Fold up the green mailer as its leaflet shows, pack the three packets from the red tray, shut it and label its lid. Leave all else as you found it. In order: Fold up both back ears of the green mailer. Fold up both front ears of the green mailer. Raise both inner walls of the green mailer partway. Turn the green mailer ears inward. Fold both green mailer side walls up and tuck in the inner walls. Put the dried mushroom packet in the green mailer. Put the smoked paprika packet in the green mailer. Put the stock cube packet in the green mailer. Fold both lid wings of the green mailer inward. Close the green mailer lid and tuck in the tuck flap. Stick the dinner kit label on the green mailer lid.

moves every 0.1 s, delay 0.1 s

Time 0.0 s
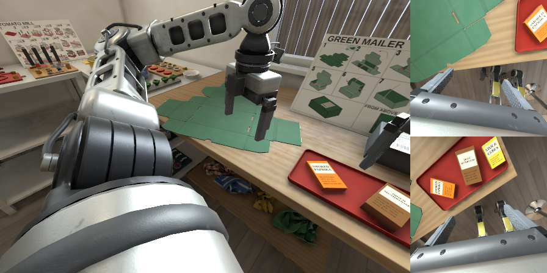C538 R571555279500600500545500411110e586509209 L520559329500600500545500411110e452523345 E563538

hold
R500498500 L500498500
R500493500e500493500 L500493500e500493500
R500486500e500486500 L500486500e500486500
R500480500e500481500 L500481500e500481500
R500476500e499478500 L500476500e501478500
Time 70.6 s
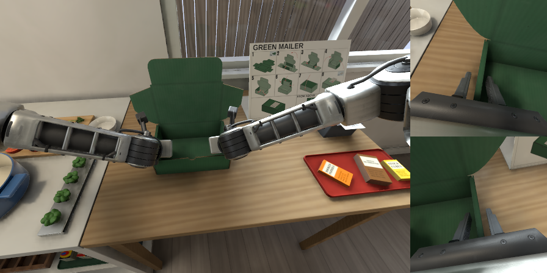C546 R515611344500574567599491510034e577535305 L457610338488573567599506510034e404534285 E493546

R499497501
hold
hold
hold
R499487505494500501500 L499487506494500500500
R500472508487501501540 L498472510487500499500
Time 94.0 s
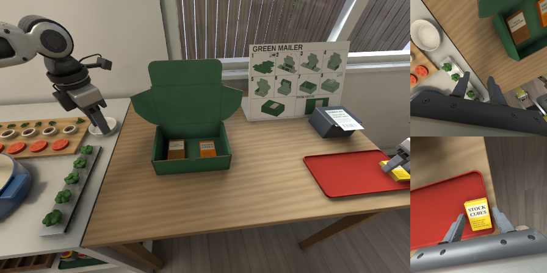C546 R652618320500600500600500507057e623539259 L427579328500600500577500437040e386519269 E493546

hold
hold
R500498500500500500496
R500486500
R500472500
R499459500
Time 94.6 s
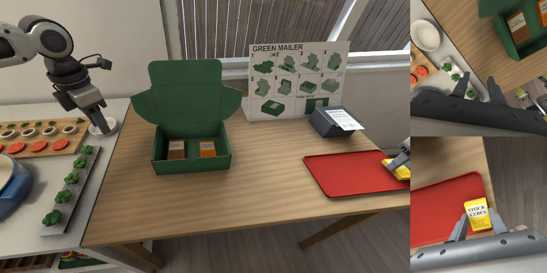C546 R652612320500600500600500507045e623537257 L427579328500600500577500437040e386519269 E493546

R500456500
R500471500
hold
R500500500
hold
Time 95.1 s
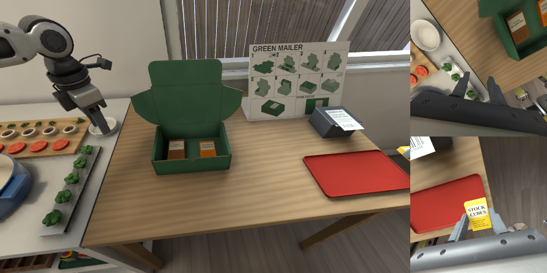C546 R652599320500600500600500507045e624535255 L427579328500600500577500437040e386519269 E493546

hold
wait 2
R474494505
R447488511
R438486513
R438488513
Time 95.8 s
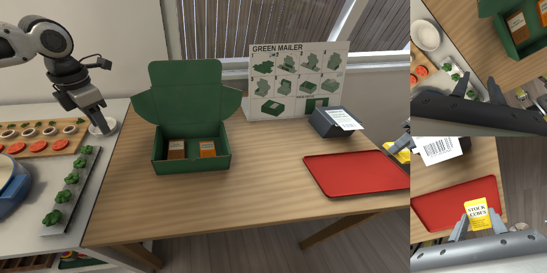C546 R635596324501600500600499507045e625534253 L427579328500600500577500437040e386519269 E493546

R437492513
R437496513
R437498513
R437499512500499501500e491504526
R437500512e488503529
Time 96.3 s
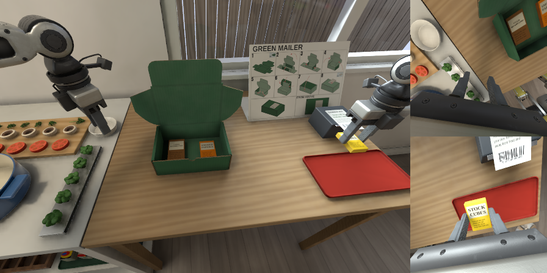C546 R600593331500600500600500508045e622536262 L427579328500600500577500437040e386519269 E493546

R437500513e484505533
R437500513e481504535
R437500512
R437500513
R437500513500499500500
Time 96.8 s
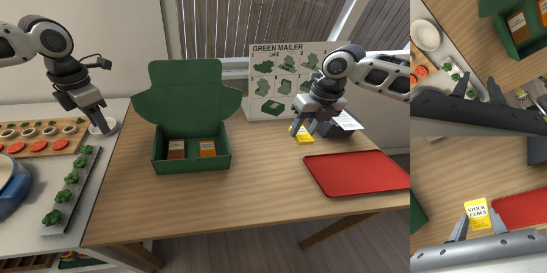C546 R565593338500600500600500508045e610538282 L427579328500600500577500437040e386519269 E493546

R438500512
R438499511
R437500508
R436500504e456499528
R436499501
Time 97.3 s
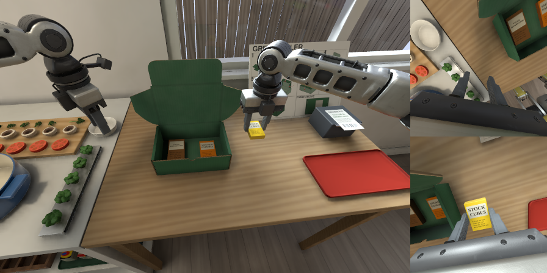C546 R530593343500600500600500509045e587541300 L427579328500600500577500437040e386519269 E493546

R437500499
R439508498500499501500
R446519498
R466536498
R487547499
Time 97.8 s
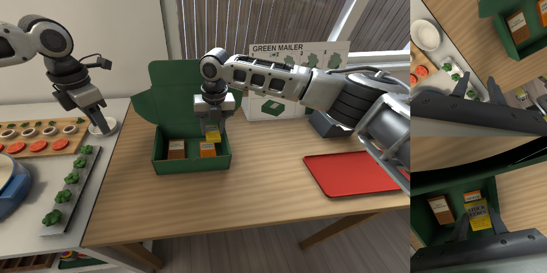C546 R501602342500600499600500509045e564546307 L427579328500600500577500437040e387519269 E493546

R498542500e495517497
R501527500
R500512500
R501504500
hold
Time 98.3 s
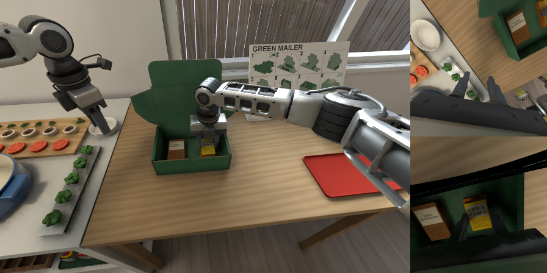C546 R500615342500600500600500510045e562551306 L427579328500600500577500437040e386519269 E493546

hold
hold
R500500500500500500510
hold
hold
hold
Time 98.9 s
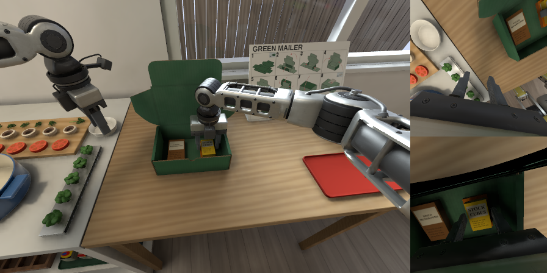C546 R500615342500600500600500510055e562551306 L427579328500600500577500437040e386519269 E493546

R500486500 L503497501501504499500
R500463500 L509492504501511497500
R504447501501494500485 L512489505502516496500
R510446501501483501500 L514488506502518496500
R516453502502474503500 L514488506502518497500
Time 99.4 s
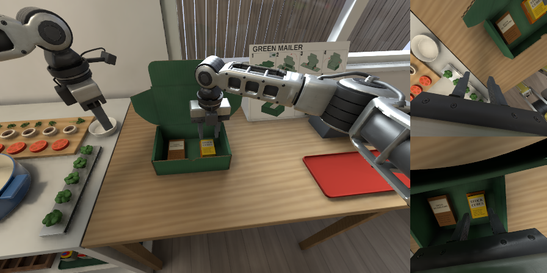C546 R502595342499600501598501521040e566543307 L432575330505600502562498422040e388519270 E493546

R520464502503468504500e526482496 L514488506502517497500
R522472502503465503500e525483495 L514488506502517496500
R521475502503464503500 L514488506502517495500
R521476502502464503500 L513488508502517496500e507496506
R521476502502464504500 L514487510502518496500
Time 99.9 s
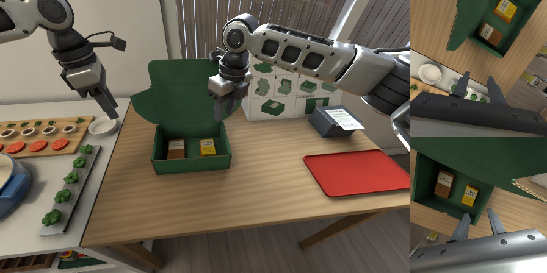C546 R513578343490599503564504576040e579535304 L440568334513599503533498406040e391518273 E493546

R521477502503464504500 L513489514502516496500
R521477502504465504500 L512492520502514497500
R519476508503465503500 L509493525502511498500
R517477518503465503500 L506496527501506499500
R508484531502473503500 L503500528
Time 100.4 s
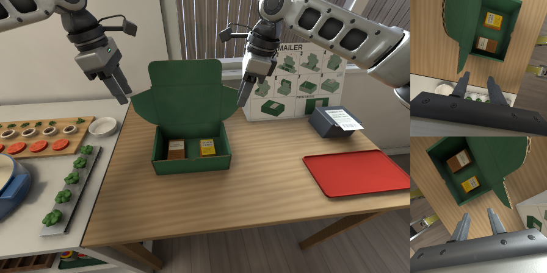C546 R524565347482598499503501600040e586531302 L445563345519598502510500401040e400518281 E493546

R496493543501486501500 L502501528
R491499541 L501501523
R494501522 L500501512
hold
R500500500501500500500 L501499499
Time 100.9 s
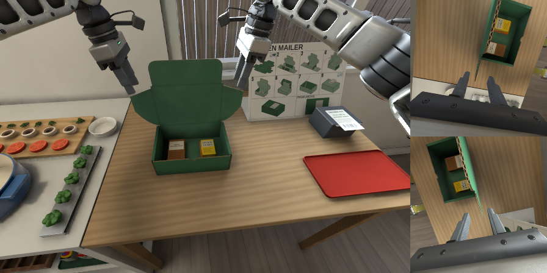C546 R522563362481598497490501600040e573528306 L446564354519598501510500401040e409519287 E493546

hold
hold
hold
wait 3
L500499500
hold
